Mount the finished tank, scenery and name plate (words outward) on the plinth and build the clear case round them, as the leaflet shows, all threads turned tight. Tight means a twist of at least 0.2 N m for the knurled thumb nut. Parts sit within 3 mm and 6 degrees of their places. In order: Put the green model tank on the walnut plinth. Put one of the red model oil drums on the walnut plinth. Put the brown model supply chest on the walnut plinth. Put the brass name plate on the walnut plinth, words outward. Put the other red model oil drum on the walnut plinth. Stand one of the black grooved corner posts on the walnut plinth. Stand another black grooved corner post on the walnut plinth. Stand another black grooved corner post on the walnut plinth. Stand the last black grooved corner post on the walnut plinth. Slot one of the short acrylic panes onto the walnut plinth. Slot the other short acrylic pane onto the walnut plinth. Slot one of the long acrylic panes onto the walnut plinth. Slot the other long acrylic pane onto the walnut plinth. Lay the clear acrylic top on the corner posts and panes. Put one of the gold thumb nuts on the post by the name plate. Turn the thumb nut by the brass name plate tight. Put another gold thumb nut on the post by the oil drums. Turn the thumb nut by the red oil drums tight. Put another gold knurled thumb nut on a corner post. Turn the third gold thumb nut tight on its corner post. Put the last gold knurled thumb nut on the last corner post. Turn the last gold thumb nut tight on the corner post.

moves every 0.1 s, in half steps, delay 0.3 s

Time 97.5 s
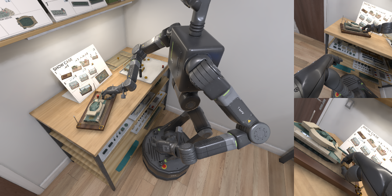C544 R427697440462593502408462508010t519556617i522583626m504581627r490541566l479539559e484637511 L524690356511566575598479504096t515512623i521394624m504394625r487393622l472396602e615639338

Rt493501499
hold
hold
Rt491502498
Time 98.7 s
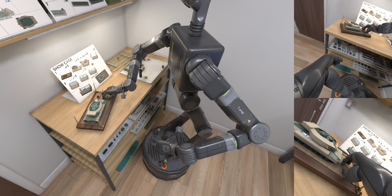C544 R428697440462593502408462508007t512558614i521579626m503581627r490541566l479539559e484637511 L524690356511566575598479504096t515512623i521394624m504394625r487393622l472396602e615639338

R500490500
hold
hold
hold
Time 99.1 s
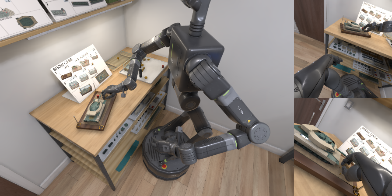C544 R428694440462593502408462508004t514560615i521578626m503581627r490541566l479539559e484636512 L524690356511566575598479504096t515512623i521394624m504394625r487393622l472396602e615639338

R512500498
R528500495
R549500490
R561500486e510514497
R569502485e511516495
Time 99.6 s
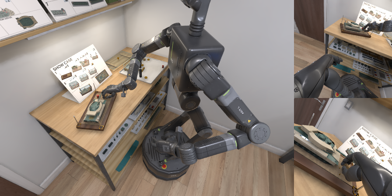C544 R429693440462593502408462508004t514560615i521578626m503581627r490541566l479539559e484636512 L524690356511566575598479504096t515512623i521394624m504394625r487393622l472396602e615639338

R567500486e511518493
R569502485e515522490
R567504486e515524488
R557520487
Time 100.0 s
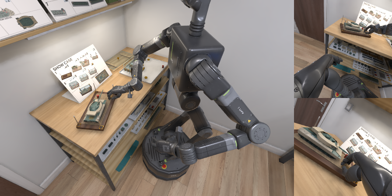C544 R440693437462593502408462508004t514560615i521578626m503581627r490541566l479539559e486639511 L524690356511566575598479504096t515512623i521394624m504394625r487393622l472396602e615639338

R543538491
R526544495
R512538498
R504522499
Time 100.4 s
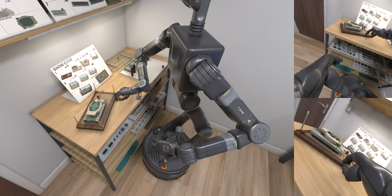C544 R454695434462593502408462508004t514560615i521578626m503581627r490541566l479539559e489644509 L524690356511566575598479504096t515512623i521394624m504394625r487393622l472396602e615639338

R500508500
hold
hold
hold
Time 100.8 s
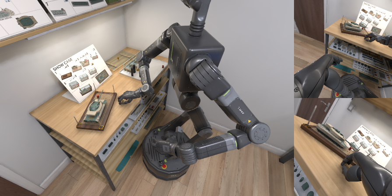C544 R458702433462593502408462508004t514560615i521578626m503581627r490541566l479539559e492648507 L524690356511566575598479504096t515512623i521394624m504394625r487393622l472396602e615639338

Rt508497502i500509500
Rt509495503
Rt509495503i499509500
Rt506496502i500506500
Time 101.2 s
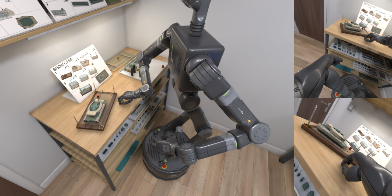C544 R458702433462593502408462508005t516559615i521579626m503580627r490541566l479539559e492648507 L524690356511566575598479504096t515512623i521394624m504394625r487393622l472396602e615639338

Rt500500501i500502500m500497499
Rt495503499i500499500m500497499
Rt494504498
Rt492505496m500497499
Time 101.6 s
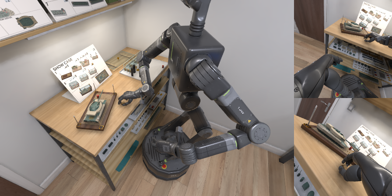C544 R458702433462593502408462508013t526554618i521589626m504575626r490541566l479539559e492648507 L524690356511566575598479504096t515512623i521394624m504394625r487393622l472396602e615639338

Rt491506495
Rt490507494
Rt492509493m501495499
Rt497511493
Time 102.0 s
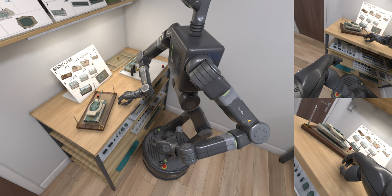C544 R458702433462593502408462508011t518555617i520587626m503576626r490541566l479539559e492648507 L524690356511566575598479504096t515512623i521394624m504394625r487393622l472396602e615639338

Rt504512494
R498502502501500506500
R498506502502500516500
R500508500502500518500e502508488
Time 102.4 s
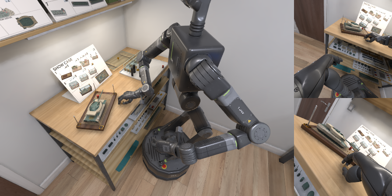C544 R458702433462593502408462508011t512558615i520587626m503581627r490541566l479539559e492648507 L524690356511566575598479504096t515512623i521394624m504394625r487393622l472396602e615639338

R500510500
R498506500499500504500
hold
R498498502500500500500
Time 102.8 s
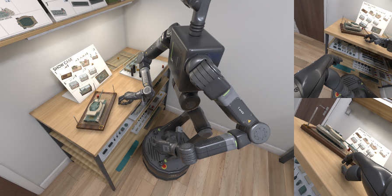C544 R458703433454589503412454508009t517561615i520587626m503582627r490541566l479539559e493649506 L524690356511566575598479504096t515512623i521394624m504394625r487393622l472396602e615639338

hold
hold
hold
hold
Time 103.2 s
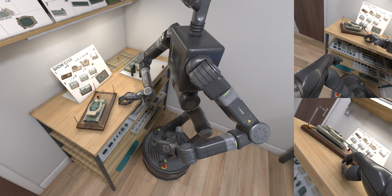C544 R458704433453588503412453508008t518561614i520587626m503582627r490541566l479539559e493650505 L524690356511566575598479504096t515512623i521394624m504394625r487393622l472396602e615639338

hold
Rt502494503m500506500
Rt504491504m500507500
Rt505489504m500508500
